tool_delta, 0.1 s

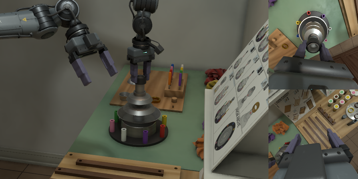R -90 364 950, 49 77 -42, -65 0 -76, 94. L 34 488 1260, 0 100 0, -82 0 -57, 46. Camera 1561, 1 39 92, 100 -2 0

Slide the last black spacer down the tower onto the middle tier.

R500500500 L500500526500500500490
